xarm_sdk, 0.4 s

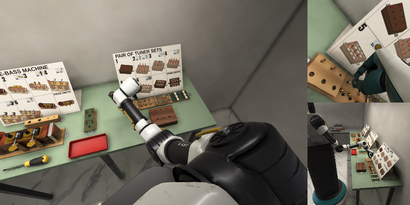R 570 -318 81, -8 -19 -98, 92 -39 0, 0, tips 15 38 125, 16 54 126, 7 44 68, -10 40 61, -21 39 55. Base. Head -38 52. Camera 52 -49 747, 49 -38 -78, -62 -79 0
arm.set_servo_cartesian([569.6, -318.3, 80.5, 179.8, 12.0, 67.1])
arm.set_gripper_position(0)
arm.move_thumb(14.9, 38.1, 124.5)
arm.move_index(16.2, 54.3, 126.0)
arm.move_middle(6.7, 43.6, 68.1)
arm.move_ring(-9.5, 40.3, 60.9)
arm.move_little(-21.0, 39.1, 55.4)
base.move(0.0, 0.0, 0.0)
head.move(-38.2, 51.5)

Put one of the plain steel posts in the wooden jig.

arm.set_servo_cartesian([493.2, -370.4, 86.4, 180.0, 12.1, 67.2])
arm.set_gripper_position(3)
arm.move_thumb(15.8, 44.6, 122.5)
arm.move_index(17.2, 47.9, 123.9)
arm.move_middle(6.7, 43.7, 65.9)
arm.move_ring(-10.1, 40.9, 60.1)
arm.move_little(-20.8, 39.5, 54.6)
base.move(0.0, -0.1, 0.0)
